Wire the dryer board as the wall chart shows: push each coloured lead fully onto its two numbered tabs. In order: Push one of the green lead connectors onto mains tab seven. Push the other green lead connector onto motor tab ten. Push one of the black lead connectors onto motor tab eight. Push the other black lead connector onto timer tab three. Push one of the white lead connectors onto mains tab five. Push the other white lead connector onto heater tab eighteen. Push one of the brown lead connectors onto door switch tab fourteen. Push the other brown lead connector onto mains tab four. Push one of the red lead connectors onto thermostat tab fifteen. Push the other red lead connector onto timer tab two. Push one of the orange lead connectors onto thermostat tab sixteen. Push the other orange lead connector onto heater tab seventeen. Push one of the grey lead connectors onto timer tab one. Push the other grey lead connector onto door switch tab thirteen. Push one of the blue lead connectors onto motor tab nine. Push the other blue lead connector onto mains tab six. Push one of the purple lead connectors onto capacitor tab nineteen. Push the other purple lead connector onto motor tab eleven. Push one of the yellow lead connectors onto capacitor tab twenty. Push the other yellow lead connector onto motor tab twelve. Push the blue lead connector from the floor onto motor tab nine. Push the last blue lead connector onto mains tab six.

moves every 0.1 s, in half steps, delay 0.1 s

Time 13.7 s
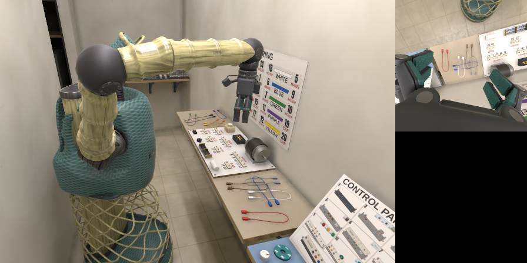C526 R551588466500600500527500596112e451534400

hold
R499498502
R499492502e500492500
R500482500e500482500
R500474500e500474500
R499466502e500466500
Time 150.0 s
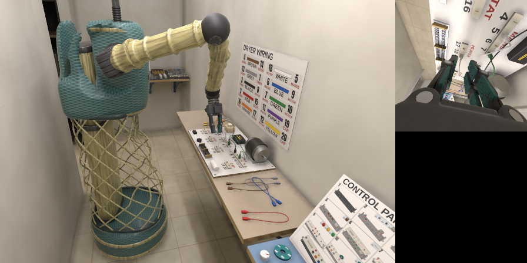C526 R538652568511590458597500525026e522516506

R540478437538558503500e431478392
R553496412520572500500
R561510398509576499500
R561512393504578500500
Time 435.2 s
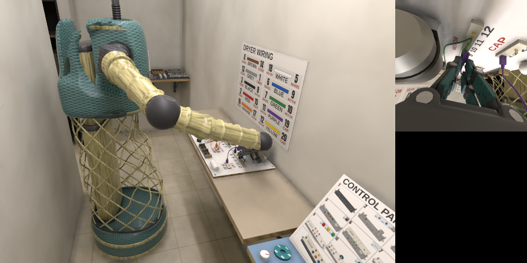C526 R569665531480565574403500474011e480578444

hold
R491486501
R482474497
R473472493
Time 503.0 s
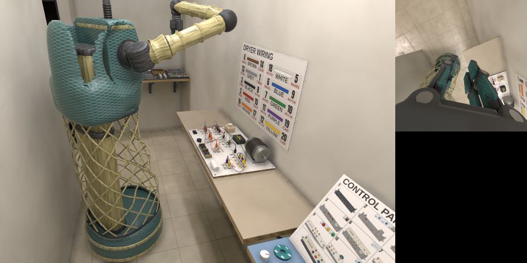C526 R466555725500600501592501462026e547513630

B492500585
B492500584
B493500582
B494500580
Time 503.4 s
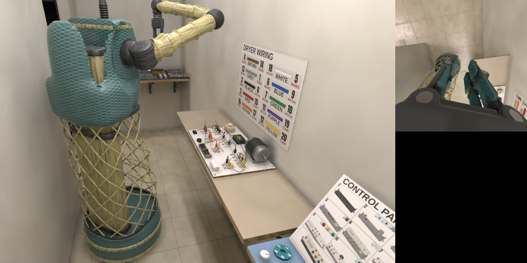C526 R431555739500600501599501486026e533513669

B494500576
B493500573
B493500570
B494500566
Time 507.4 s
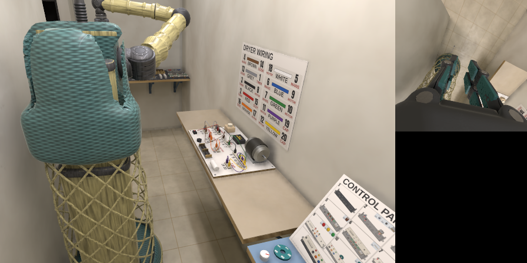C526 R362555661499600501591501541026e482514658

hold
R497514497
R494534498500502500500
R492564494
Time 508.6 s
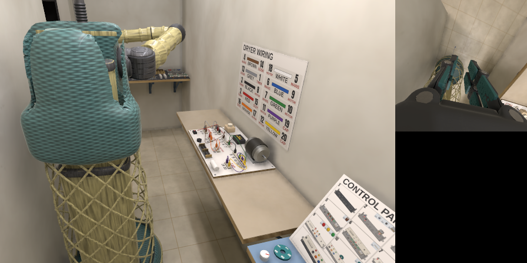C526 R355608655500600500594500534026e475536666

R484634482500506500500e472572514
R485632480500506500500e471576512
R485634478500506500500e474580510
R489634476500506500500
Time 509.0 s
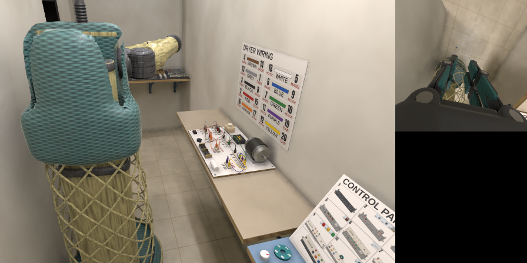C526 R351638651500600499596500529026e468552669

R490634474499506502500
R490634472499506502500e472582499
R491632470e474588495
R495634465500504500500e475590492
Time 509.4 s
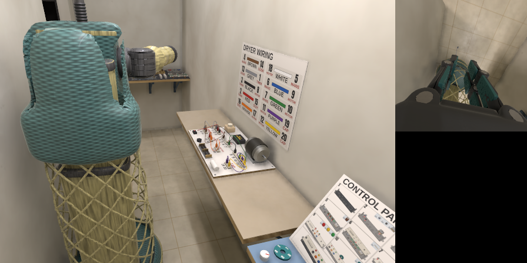C526 R349667645501600498597500525026e461569670

R496632463500506500500e477588488
R496632463500506500500e476586485
R496632463497506501500e476588481
R496632463e477588477
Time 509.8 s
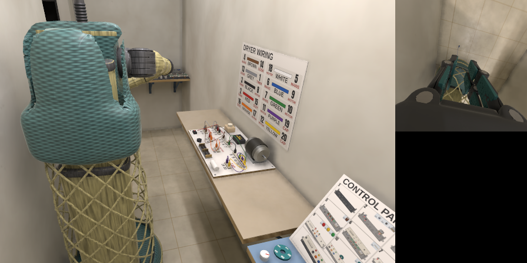C526 R348696637501600497598500522026e455588668

R497632462500504500500e475588472
R497630462500506500500e475588467
R497632462497506501500e476588464
R498632464497506501500e475588461
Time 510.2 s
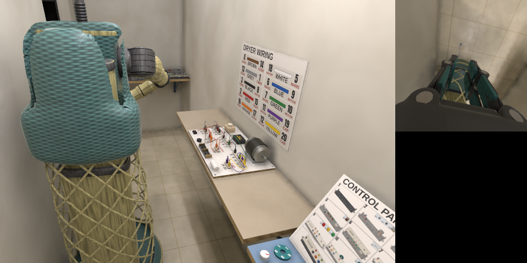C526 R347725628501600495598500518026e449607662

R497628466e474584458
R496616468500504500500
R499602471500504500500
R500572480500504500500
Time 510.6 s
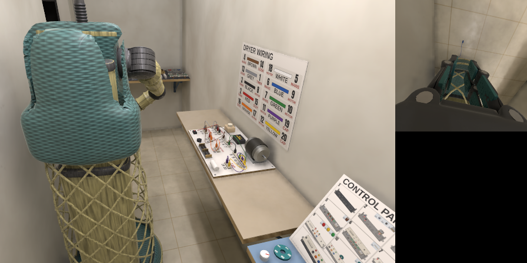C526 R347752621501600493599500515026e443625653

R500542489
R499518497
hold
R499500502
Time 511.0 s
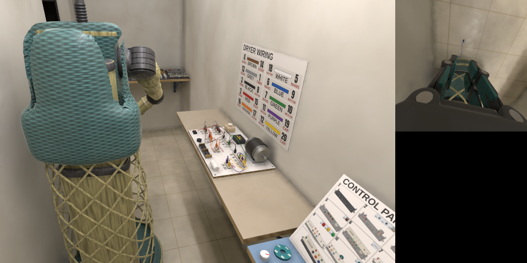C526 R347760618501600493599500514026e440632649

R500500500
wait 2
R500500500
R500506500
R500512500e503514499
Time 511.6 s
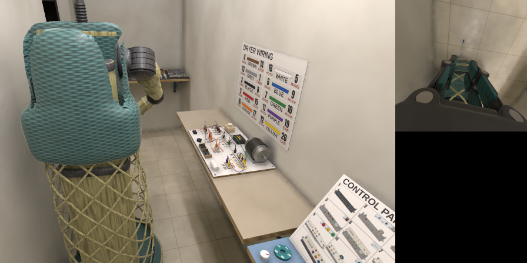C526 R347760618501600493599500514026e440632648

R500518500e504522500
R500526500e502528501
R497530501e500532500
R498538499e500538500
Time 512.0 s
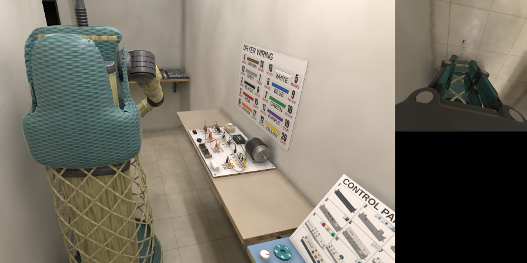C526 R347765619501600493599500514026e441637648

R500544500e500542500
R500550500e501546498
R500552500e499548497
R500550500e499546497
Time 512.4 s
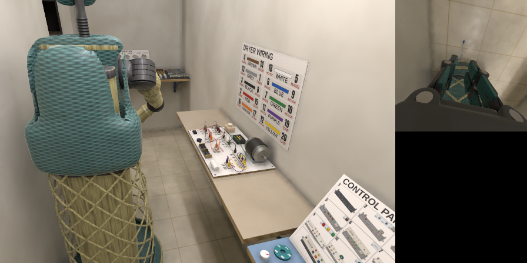C526 R347775619501600493599500514026e440646648

R500542500e500542500
R500540500e502540501
R500542500e502542501
R500544500e502544501
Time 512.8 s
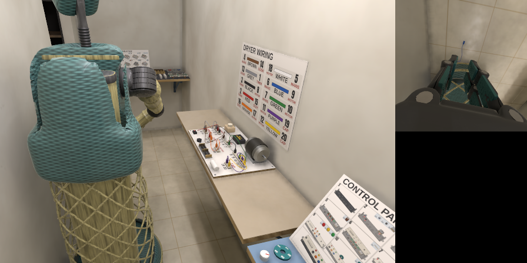C526 R347785619501600493599500514026e440655648

R500542500e502544501
R500542500e502542501
R500544500e500542500
R500542500e500542500
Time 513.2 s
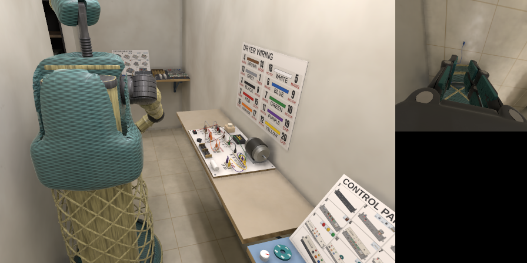C526 R347795619501600493599500514026e440665648

R500542500e500542500
R500542500e500542500
R501540498e502540501
R500542500e500542500
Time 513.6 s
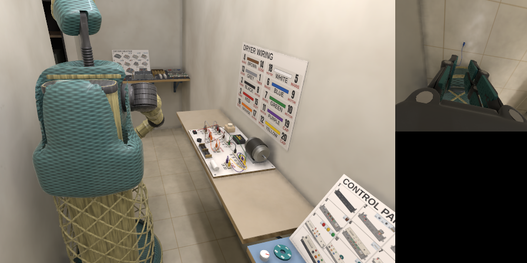C526 R347804619501600493599500514026e440674648

R500542500e500542500
R498542499e500542500
R500542500e500542500
R500542500e502542501
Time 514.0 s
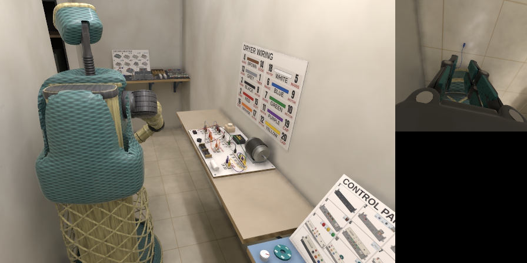C526 R347813619501600493599500514026e440683648

R500542500e502544501
R500546500e500546500
R500546500e500546500
R500544500e500544500
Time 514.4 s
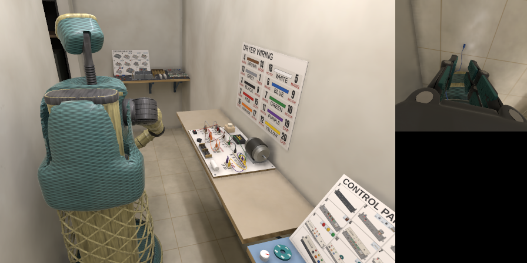C526 R347823619501600493599500514026e440693648

R500542500e502542501
R500542500e502542501
R500544500e500544500
R500544500e500544500
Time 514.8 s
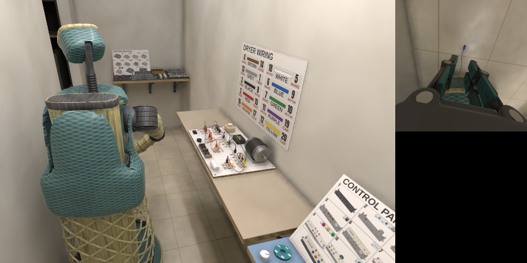C526 R347832619501600493599500514026e440703648

R498544499e500544500
R498544499e500544500
R500542500e502542501
R500544500e502542501
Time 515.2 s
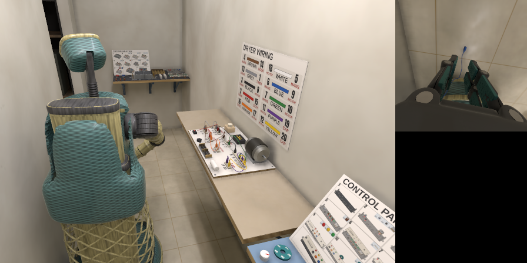C526 R347842618501600493599500514026e440712648

R500542500e502542501
R500542500e502542501
R500542500e502542501
R500542500e502542501
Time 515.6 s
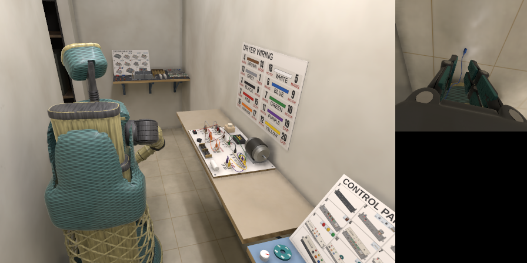C526 R347851619501600493599500514026e440722648

R500536500e503538503
R500528500e505534504
R500520500e503524503
R500514500e500514500
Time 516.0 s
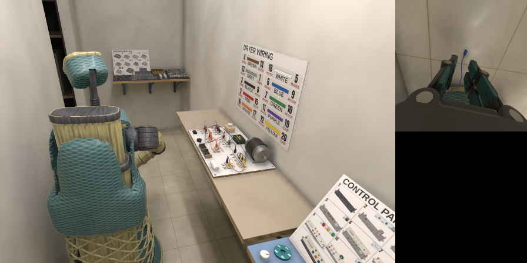C526 R347859618501600493599500514026e441730648

R500510500e498508499
hold
hold
hold
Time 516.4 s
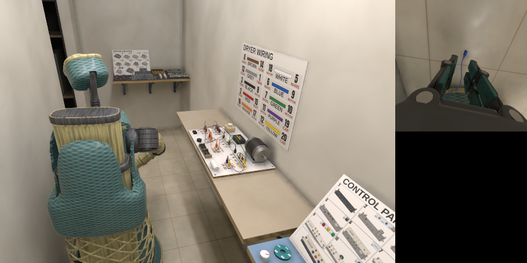C526 R347860618501600493599500514026e441733648

R501508498
R502518494
R505536489500502500500
R507552483
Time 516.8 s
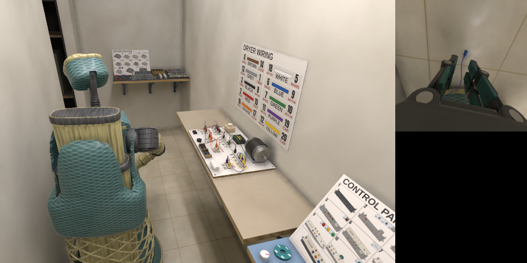C526 R347863618501600493599500514026e440733648

R510566476499502502500
R511570479499504502500
R511568479
R508558482502502501500
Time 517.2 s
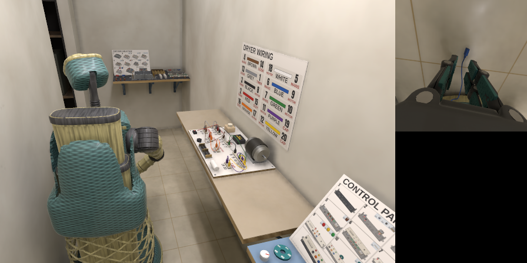C526 R349877613501600492599500511026e439741642

R506540487
R503524493
R503510499
hold
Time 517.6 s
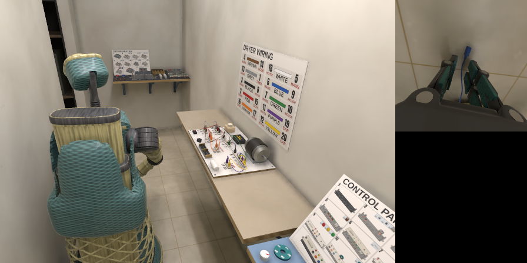C526 R350885611500600493599500511026e437746637

R500500500
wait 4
R503502499
hold
R500500500
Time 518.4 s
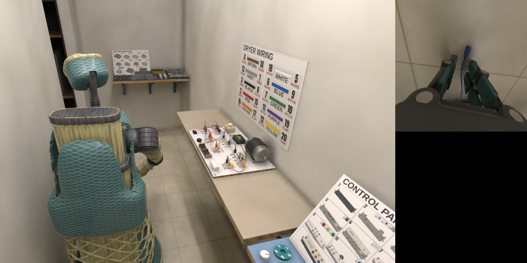C526 R351885611500600493599500511026e437747637

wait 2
R502502501
R501506503500502500500
R500510504
R500512504
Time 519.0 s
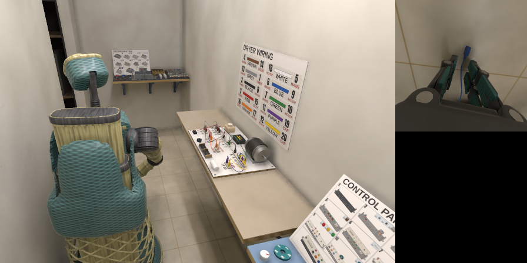C526 R351886611500600493599500510026e437747636

R500510504500502500500
R500510504
R500510504
R499510502
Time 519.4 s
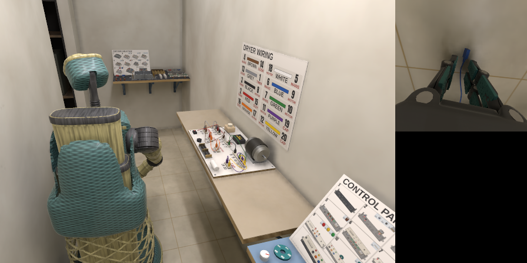C526 R351888612500600493600500509026e436748635

R500510500
R500510500
R500510500
R500508500
